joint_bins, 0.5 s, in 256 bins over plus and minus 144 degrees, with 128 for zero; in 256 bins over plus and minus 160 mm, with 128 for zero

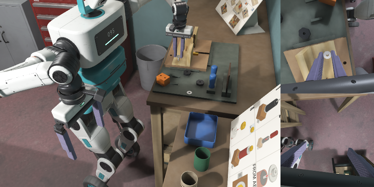R joints -4 105 26 105 -69 106 -158, 346 -448 1101, 0 0 -100, 0 -100 0, 128. L joints 102 83 -100 132 92 -90 146, 321 332 930, 0 -1 -100, -99 -12 0, 24. Torso joints 354. Base. Camera 775 -795 1707, -41 64 -65, 87 48 -7

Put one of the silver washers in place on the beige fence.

128 128 128 128 128 128 128 255 126 128 127 128 126 130 128 0 128 128 128 128
